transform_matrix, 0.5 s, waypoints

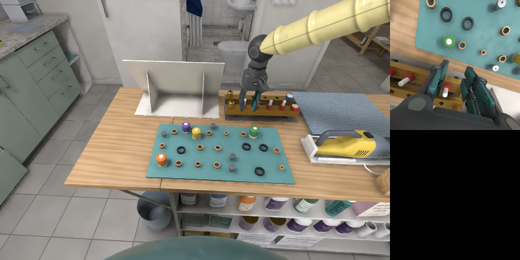R 746 -249 131, 0 -1 -100, 8 100 -1, 38. Base. Camera 131 -4 622, 70 -3 -72, -4 -100 0
matrix: -0.997 0.076 0.001 0.746 0.076 0.997 -0.005 -0.249 -0.001 -0.005 -1.000 0.131; gripper: 0.038
base: 0.000 0.000 0.000

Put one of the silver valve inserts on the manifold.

matrix: -0.996 0.084 -0.002 0.732 0.084 0.996 -0.001 -0.110 0.002 -0.001 -1.000 0.086
